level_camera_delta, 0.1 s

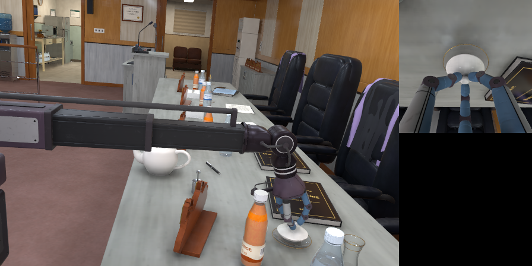R 308 484 880, 30 95 2, 41 -15 90, 15, tips 0 -16 146, 13 7 146, -14 7 146. Camera 547, 2 27 96, 100 -9 0

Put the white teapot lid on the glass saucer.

R500504500500500500485t500508497i489495494m510494495
